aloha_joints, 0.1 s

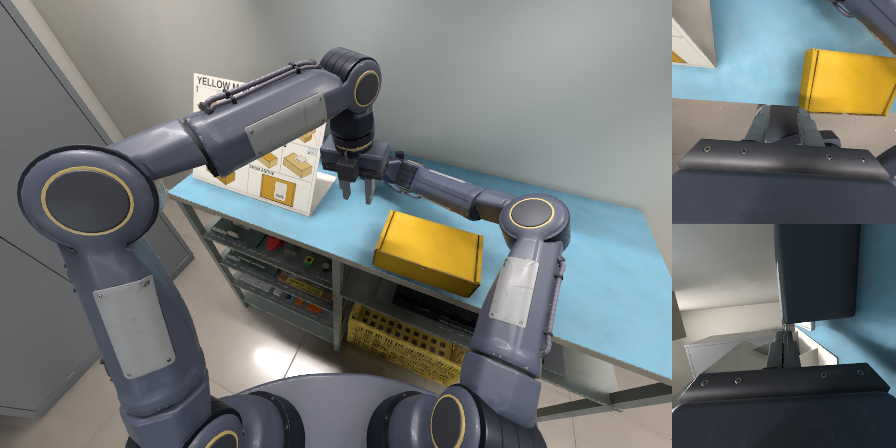R joints 19 62 39 67 63 23 -36, 747 -28 77, 64 76 -8, -5 -6 -100, 0. L joints -22 35 33 69 -29 89 30, 445 -46 176, 6 -12 -99, -39 -91 9, 38. Torso joints 374. Base. Head 0 49. Camera 51 -1 535, 66 0 -75, 0 -100 0
[-0.376, 0.614, 0.579, 1.201, -0.513, 1.559, 0.521, 0.34, 0.323, 1.083, 0.689, 1.172, 1.100, 0.410, -0.622, 0.00, 0.374, 0.000, 0.000, 0.000, -0.002, 0.849]

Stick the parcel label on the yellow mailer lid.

[-0.377, 0.614, 0.579, 1.202, -0.513, 1.559, 0.522, 0.34, 0.307, 1.023, 0.663, 1.183, 1.089, 0.419, -0.554, 0.03, 0.374, 0.000, 0.000, 0.001, -0.003, 0.850]
